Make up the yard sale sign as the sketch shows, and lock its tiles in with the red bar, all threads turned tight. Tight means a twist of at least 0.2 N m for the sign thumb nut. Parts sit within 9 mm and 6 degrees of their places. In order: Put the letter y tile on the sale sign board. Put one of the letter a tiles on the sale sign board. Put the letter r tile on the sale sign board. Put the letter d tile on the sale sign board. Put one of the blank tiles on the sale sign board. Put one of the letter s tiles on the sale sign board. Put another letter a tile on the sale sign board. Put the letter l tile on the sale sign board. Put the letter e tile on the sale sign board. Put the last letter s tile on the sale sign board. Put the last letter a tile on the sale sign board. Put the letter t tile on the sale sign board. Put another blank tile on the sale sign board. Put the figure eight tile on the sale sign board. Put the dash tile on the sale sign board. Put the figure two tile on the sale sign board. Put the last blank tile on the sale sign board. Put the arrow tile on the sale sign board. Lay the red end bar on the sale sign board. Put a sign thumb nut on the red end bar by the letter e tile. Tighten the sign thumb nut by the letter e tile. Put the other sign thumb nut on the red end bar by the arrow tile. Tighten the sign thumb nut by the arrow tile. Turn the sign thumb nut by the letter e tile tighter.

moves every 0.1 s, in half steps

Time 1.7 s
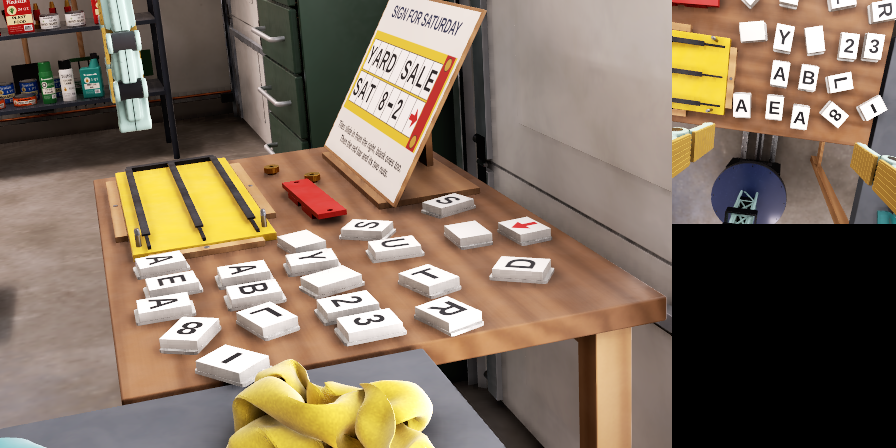C518 R438550543500600500525500403176e372368542

R500500500500500500460
R514506507500500500460
R536516517500502500460
R566530528500502500460
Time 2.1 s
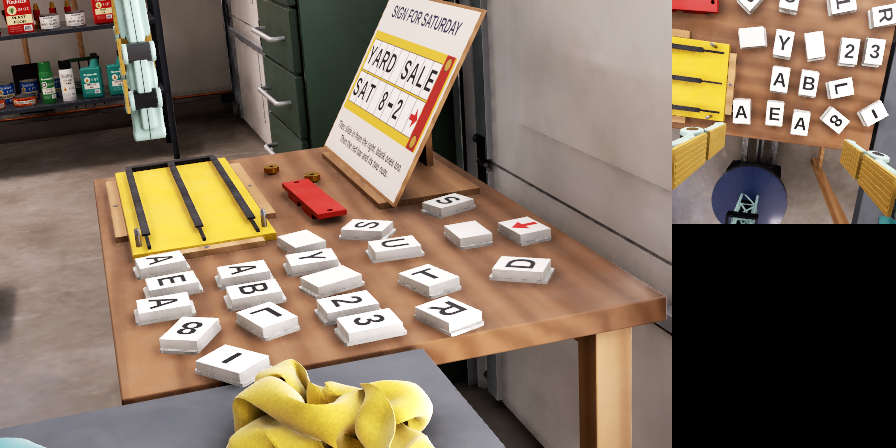C518 R443552546500600500524500403148e375370542

R591540538500502500460
R604544545500504500460
R607544548500504497460
R601538545502504496460
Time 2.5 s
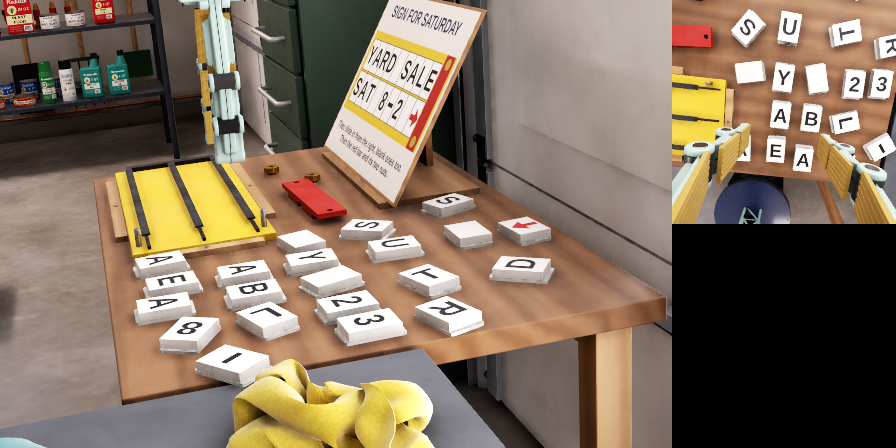C518 R465561555498600499521500402090e391384548

R592530540502504496460
R574526531500502494467
R551528522
R528532511
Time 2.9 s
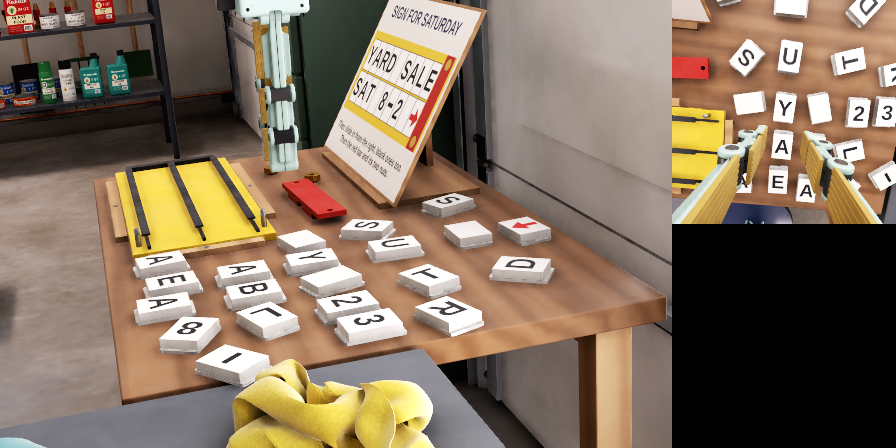C518 R479568561498600499520500402050e402395553

R511540504
R500532500
R500516500
hold
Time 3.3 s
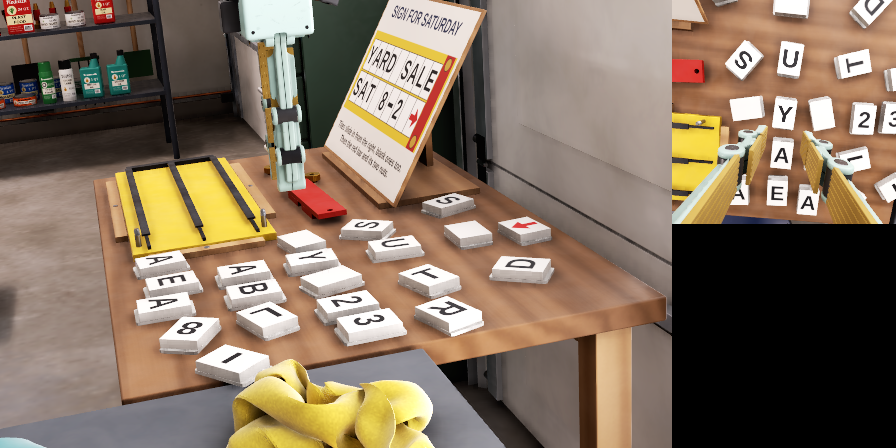C518 R480573561500600500520500402050e405399553

hold
hold
B504500500
B511500500
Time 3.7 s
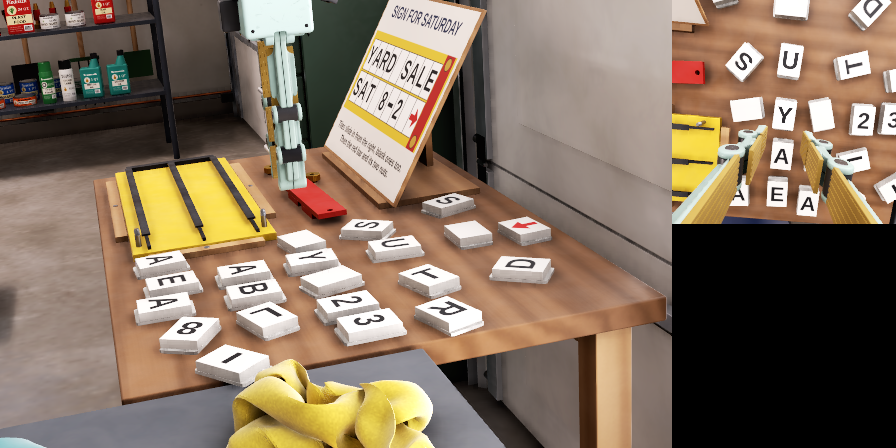C518 R481573561500600500520500402050e405398553

B516500500
B512500500
hold
hold
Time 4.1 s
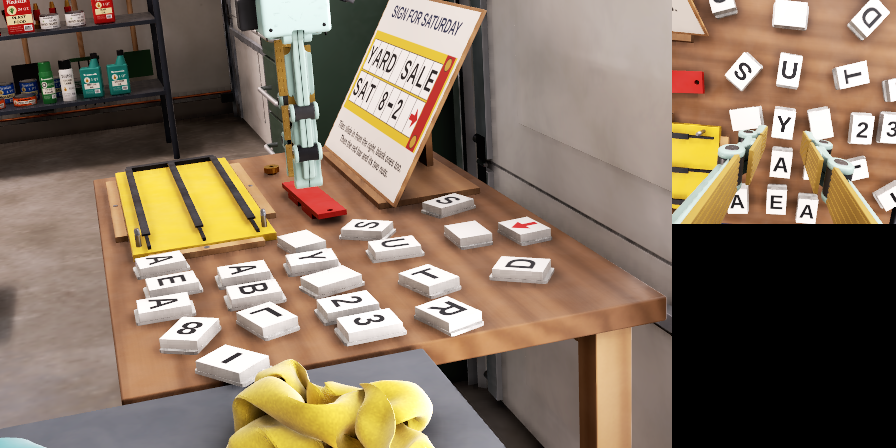C518 R485573562500600500520500402050e409398554

hold
hold
hold
R500502500
R500510500e500510500
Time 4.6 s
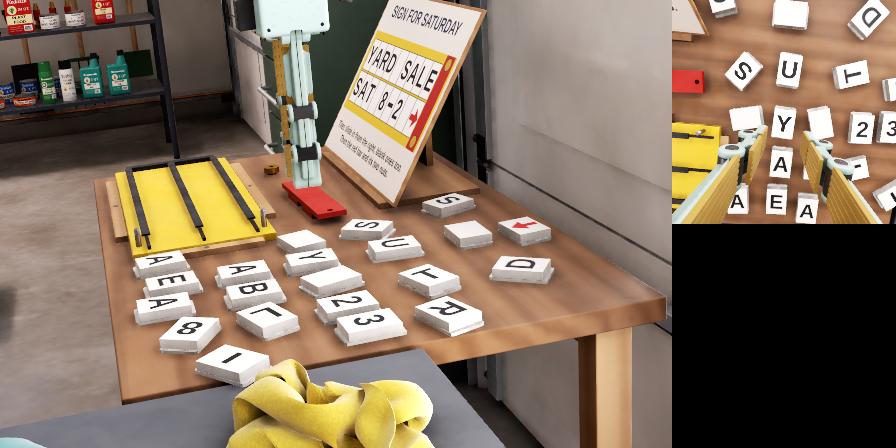C518 R485573562500600500520500402050e409398554

R500526500e500526500
R500542500e503540500
R500552500e506548500
R500548500e503546500
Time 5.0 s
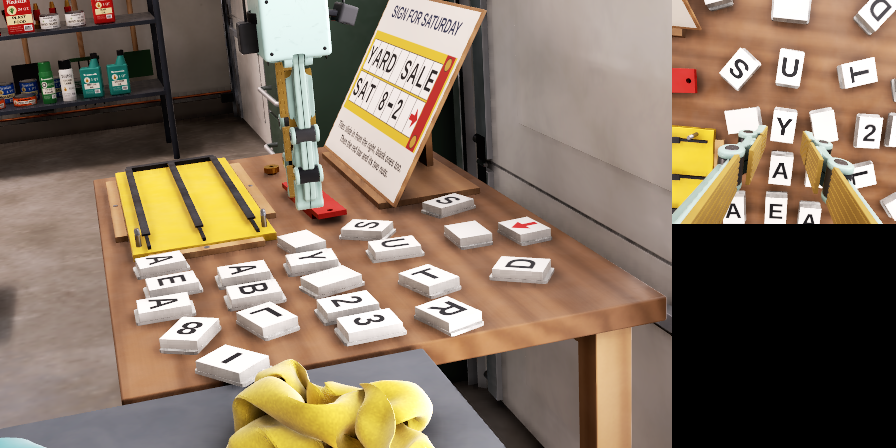C518 R485581562500600500520500402050e410406554

R500542500e500542500
R500538500e500540500
R500538500e500538500
R500534500e497536500
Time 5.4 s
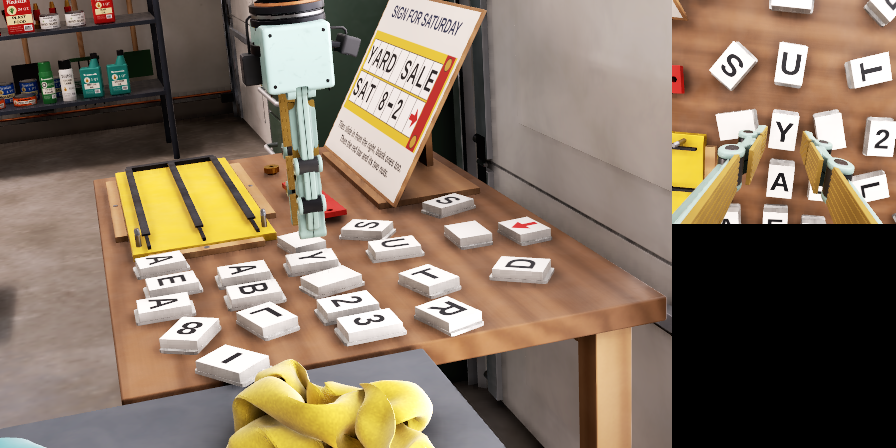C518 R485590562500600500520500402050e410415554

R500520500e493526498
hold
hold
R500500500
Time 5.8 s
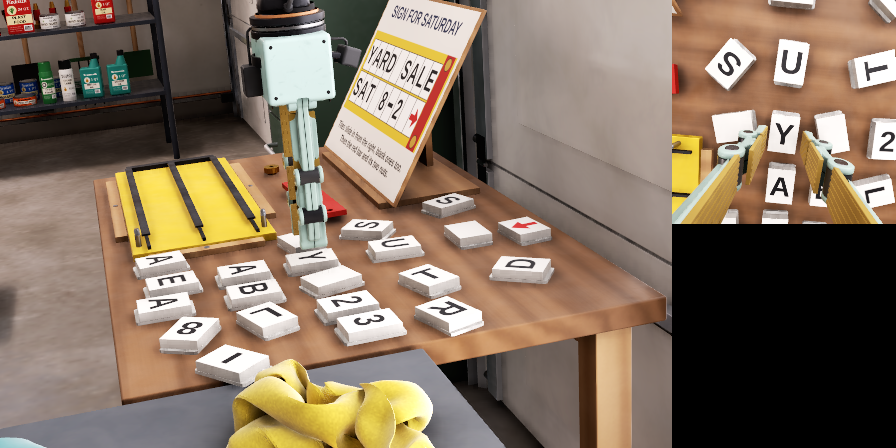C518 R485592562500600500520500402050e409418554

hold
hold
R500506500
R501514502
